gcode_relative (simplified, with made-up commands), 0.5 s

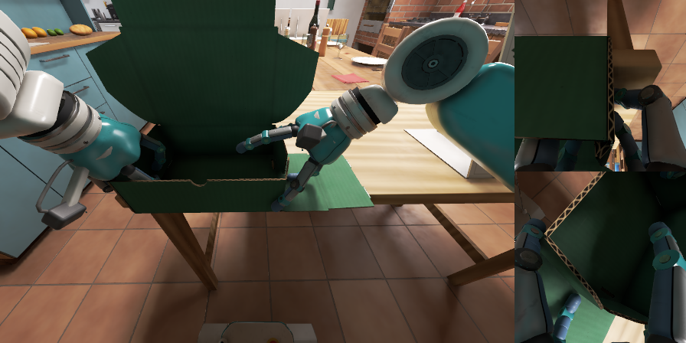R 390 -32 808, 13 65 -75, 99 -3 14, 126, tips 0 -77 121, 72 0 124, 0 91 112, -43 0 120. L 381 193 803, 44 -4 -90, -63 70 -34, 21, tips 0 20 120, 16 0 119, 0 -14 118, -20 0 121. Base. Head 0 43. Camera 159 0 1012, 73 0 -68, 0 -100 0

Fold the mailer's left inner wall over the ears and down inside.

T2 G91 G1 X0.3 Y4.3 Z0.0 A0.1 B0.1 C0.3 S0.5
T2 M100 (thumb) 0.0 -4.0 -3.1
T2 M100 (index) -4.0 0.0 -3.3
T2 M100 (middle) 0.0 4.9 -3.6
T2 M100 (ring) 4.9 0.0 -4.9
